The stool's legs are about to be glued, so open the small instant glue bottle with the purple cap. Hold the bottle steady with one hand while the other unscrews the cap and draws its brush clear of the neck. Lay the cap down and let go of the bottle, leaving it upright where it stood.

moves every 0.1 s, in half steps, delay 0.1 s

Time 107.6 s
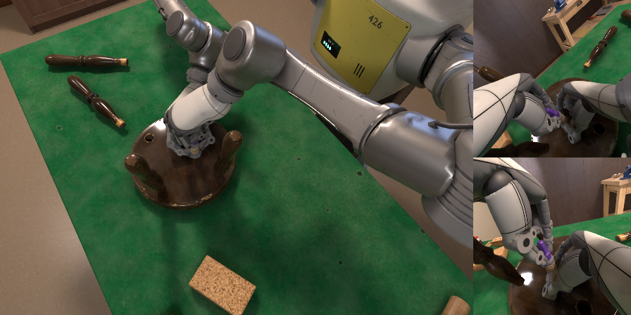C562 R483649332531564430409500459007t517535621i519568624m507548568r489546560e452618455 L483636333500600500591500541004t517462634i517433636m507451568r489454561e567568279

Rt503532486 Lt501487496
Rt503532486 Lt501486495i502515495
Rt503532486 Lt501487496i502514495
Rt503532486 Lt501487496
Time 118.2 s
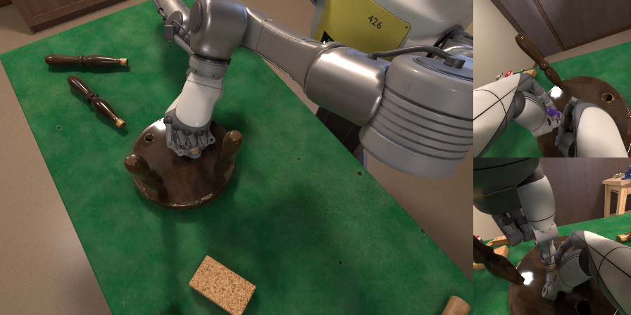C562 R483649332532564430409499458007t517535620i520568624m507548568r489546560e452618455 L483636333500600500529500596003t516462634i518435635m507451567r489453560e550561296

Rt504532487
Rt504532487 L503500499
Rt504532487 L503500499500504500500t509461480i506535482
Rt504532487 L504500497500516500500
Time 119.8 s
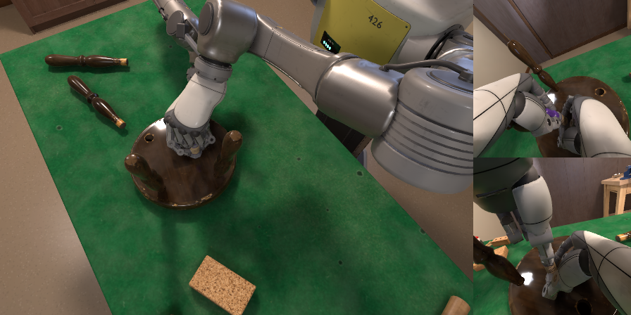C562 R483649332531564430409500459007t517535621i519568624m507548568r489546560e452618455 L482636333500600500547500588006t516464634i517433636m507451567r489453560e554562292

Rt504532486 Lt500499499i500500499
Rt504532486 Lt500503500i500496500m500500501r500500501
Rt504532486 Lt499506500i500495500m500500502r500502505
Rt504532486 Lt499506500i499495500m500502508r500501505
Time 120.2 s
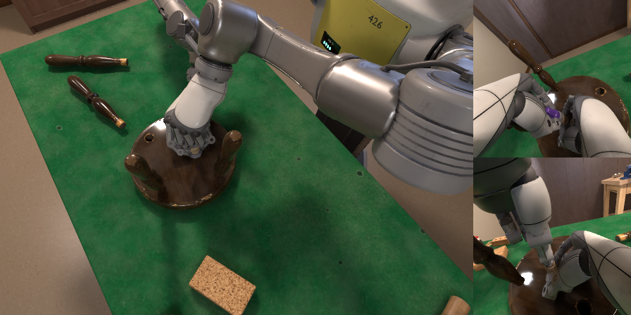C562 R483649332531564430409500459007t517535621i519568624m507548568r489546560e452618455 L483636333500600500547500588009t516466634i517430635m507451568r489453561e554562292

Rt504532486 Lt499503500i499499500m499502509r500501506
Rt504532486 L501500498500506500500i500501500m499500506r500501506
Rt504532486 L501500498500518500500i500503500m500500502
Rt504532486 L501500498500528500500m500500502r500501503
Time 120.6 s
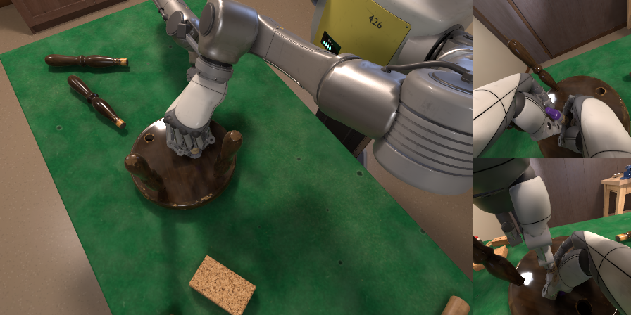C562 R483649332531564430409500459007t517535621i519568624m507548568r489546560e452618455 L483636333500600500550500587014t515470634i516427635m507453576r489455569e555563291

Rt504532486 L499500497502532501500r500501502
Rt504532486 L500502496502526501500m500500502
Rt504532486 Lm500500502
Rt504532486 Lm500500502
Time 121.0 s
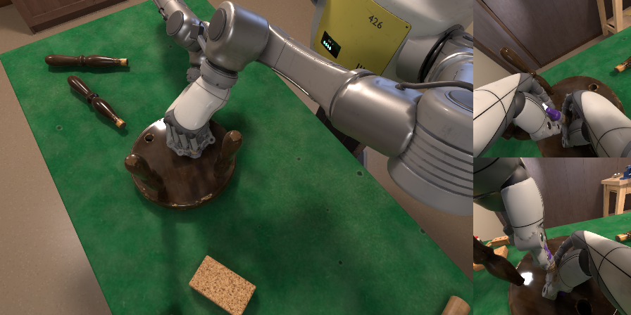C562 R483649332531564430409500459007t517535621i519568624m507548568r489546560e452618455 L483636332500600500565500576013t515470634i516429635m507453578r489457571e558564287

Rt504532486 L500500500500500500500
Rt504532486 Lm500500501
Rt504532486
Rt504532486
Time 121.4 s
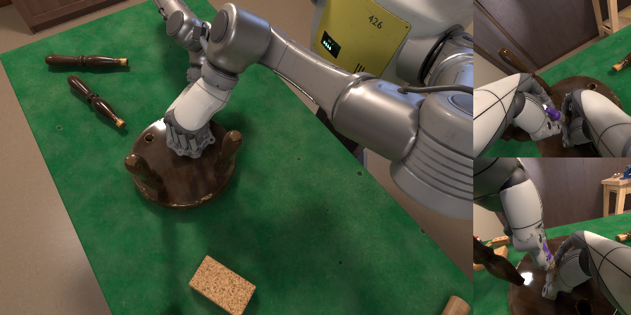C562 R483649332531564430409500459007t517535621i519568624m507548568r489546560e452618455 L483636333500600500566500575013t515470634i516429635m507453580r489457571e558564287

Rt504532486
Rt504532486
Rt504532486
Rt504532486
Rt504532486
Rt504532486 Lt500499500
Rt504532486 Lt500498500i500501500
Rt504532486 L499500497t501494499i501506499m500500499r500500498
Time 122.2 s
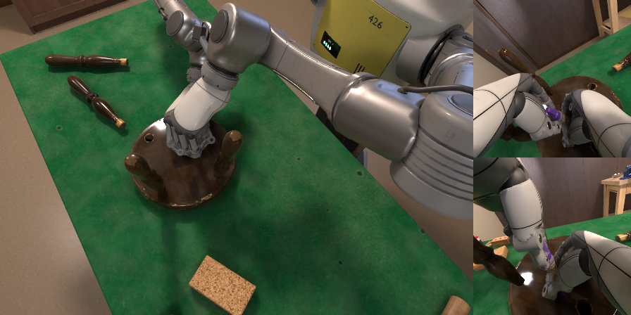C562 R483649332531564430409500459007t517535621i519568624m507548568r489546560e452618455 L483636332500600500566500575012t515469634i516429635m507453580r489457571e558564287

Rt504532486 Lt500499500i500501500m500500501r499500500
Rt504532486 Lt500497499i500503499m499500500r500500499
Rt504532486 Lt499502501i499498501m500500501r500500501
Rt504532486 Lt500498501i500502501
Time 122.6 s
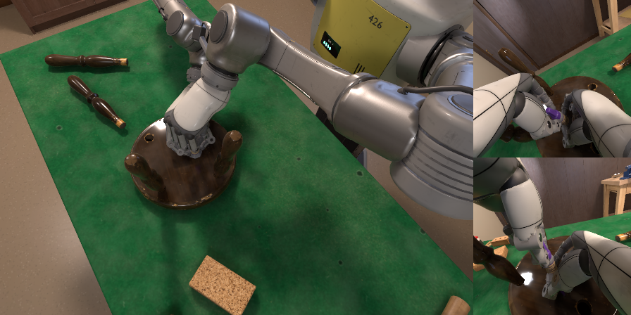C562 R483649332531564430409500459007t517535621i519568624m507548568r489546560e452618455 L483636332500600500566500575007t516466634i517432635m507453580r489457571e558565287

Rt504532486
Rt504532486 Lt501495500i501505500
Rt504532486 Lt501494500i501506500
Rt504532486 Lt500497499i500503499
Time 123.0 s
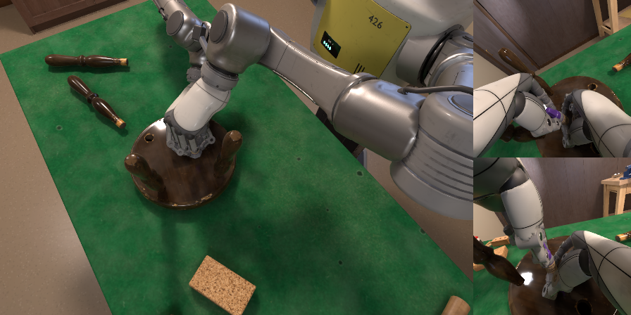C562 R483649332531564430409500459007t517535621i519568624m507548568r489546560e452618455 L483636332500600500566500575005t516465635i517434636m507453580r489457571e558565287

Rt504532486 Lt501492497i501508497m500500498r500500499
Rt504532486 Lt501487495i502513495m500500496r500500497
Rt504532486 Lt501485495i502514495
Rt504532486 Lt501485495m500500496r500500497
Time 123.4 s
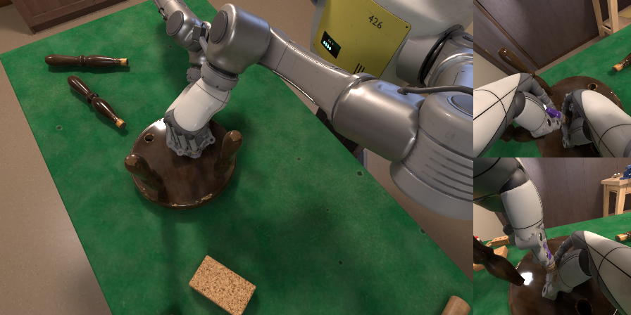C562 R483649332531564430409500459007t517535621i519568624m507548568r489546560e452618455 L483636332500600500566500575003t516464634i517435635m507453577r489456569e558565287

Rt504532486 Lt501486496m500500497r500500497
Rt504532486 Lt501486496m500500497r500500497
Rt504532486 Lt501486496m500500497r500500497
Rt504532486 Lt501486496m500500497r500499497
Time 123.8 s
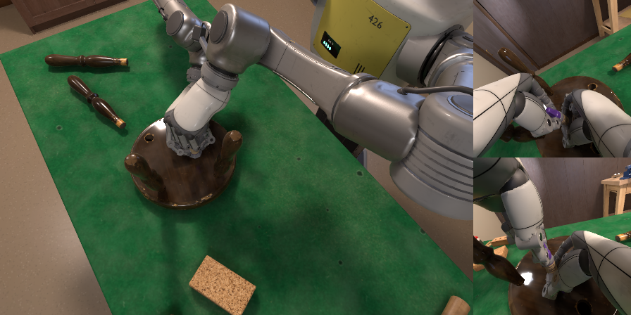C562 R483649332531564430409500459007t517535621i519568624m507548568r489546560e452618455 L483636332500600500566500575003t516464634i517435635m507453573r489456565e558565287

Rt504532486 Lt501486495m500500497r500499497
Rt504532486 Lt501486495m500500497r500499497
Rt504532486 Lt501486495m500499497r500499498
Rt504532486 Lt501483494i503517494r500499499
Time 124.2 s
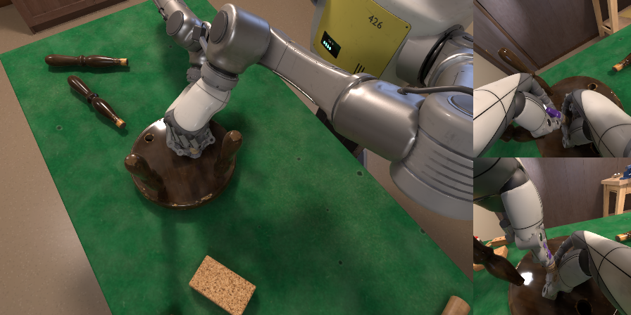C562 R483649332531564430409500459007t517535621i519568624m507548568r489546560e452618455 L483636332500600500566500575004t516464634i517435635m507452569r489455561e558565287

Rt504532486 Lt503473490i505526489r500499500
Rt504532486 Lt503470488i505529487r500499499
Rt504532486 Lt503470487
Rt504532486 Lt503470487
Rt504532486 Lt503470487i504529486
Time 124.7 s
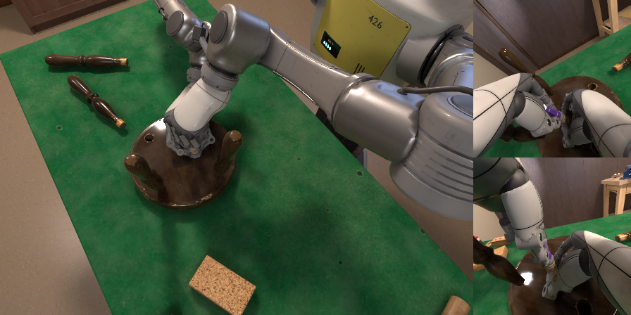C562 R483649332531564430409500459007t517535621i519568624m507548568r489546560e452618455 L483636332500600500566500576003t516463634i519436635m507452568r489454560e558565287

Rt504532486 Lt503470487
Rt504532486 Lt503470487
Rt504532486 Lt503470487
Rt504532486 Lt503470487
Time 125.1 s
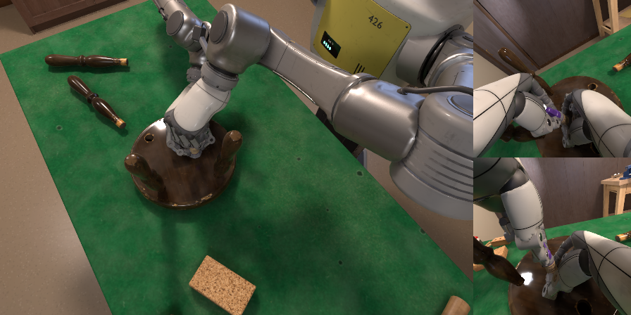C562 R483649332531564430409500459007t517535621i519568624m507548568r489546560e452618455 L483636332500600500566500576003t516463634i517436635m507452568r489454560e558565287

Rt504532486 Lt503470487
Rt504532486 Lt504465484i506534483
Rt504532486 Lt506457476i509541475
Rt504532486 Lt506456475i509542474
Rt504532486 Lt506455475i509543473
Rt504532486 Lt506455475
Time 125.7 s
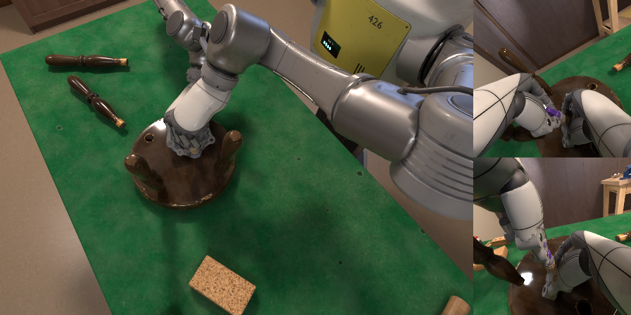C562 R483649332531564430409500459007t517535621i519568624m507548568r489546560e452618455 L483636332500600500566500575002t516462634i517436635m507452568r489454560e558565287

Rt504532486 Lt506456475
Rt504532486 Lt506456475
Rt504532486 Lt506456475
Rt504532486 Lt506456475
Rt504532486 Lt506456475
Rt504532486 Lt506456475
Rt504532486 L500498500500492500500t506456475
Rt504532486 L500498500500458500500t506456475e471488533
Rt504532486 L498498499500418500500t506456475
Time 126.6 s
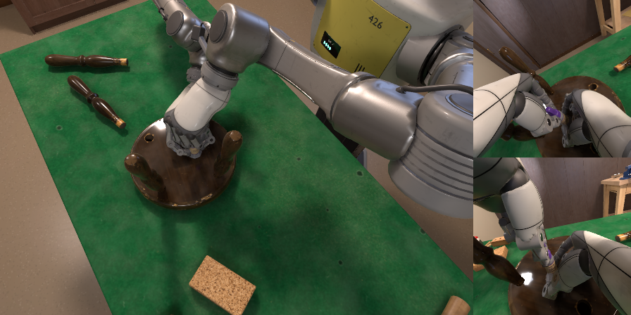C562 R483649332531564430409500459007t517535621i519568624m507548568r489546560e452618455 L483636332500600500557500582002t516462634i518436635m507452568r489454560e556564289

Rt504532486 L498500499501396498500t506456475i509544473e435482575
Rt503532487 L499498502501400498500t506455474e444468584
Rt503531487 L499498502498434499500t506456475i509542474e466468566
Rt503530487i506466478 Lt506457475
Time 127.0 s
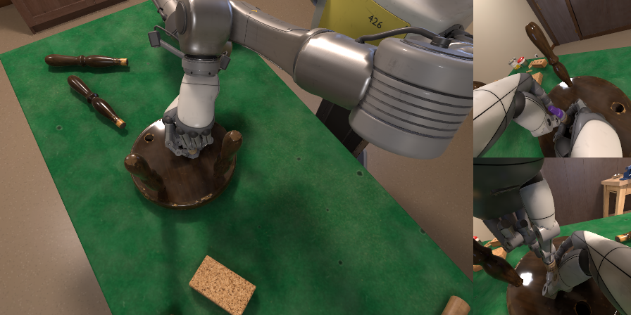C562 R482649332531564430409499459005t518539620i518572625m507548568r489546560e452618455 L483636333500600500498500600000t518453631i518445632m507452568r489454560e547558303

Rt503527488 Lt505464478i508534477
Rt503527488 L495498496500498500500t505464478
Rt503527489 Lt499506503i499492503m499501512r500503511
Rt503526489 Lt498510503i498491503m499501509r500502508
